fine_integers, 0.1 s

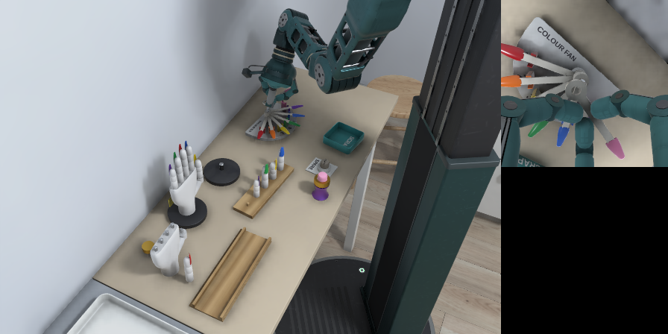R 226 -382 84, 7 -20 -98, -43 -89 15, 8, tips 0 -11 135, 14 8 137, -9 5 135. Base. Camera 395 846 997, -6 -72 -69, -100 8 0
22571,-38170,8408,28846,-6419,1664,842,0,-1065,13518,1392,804,13716,-936,540,13485,0,0,0

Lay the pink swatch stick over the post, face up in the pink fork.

22054,-39094,7175,29645,-6703,864,0,0,-963,13448,811,514,13352,-746,419,13344,-2,0,2
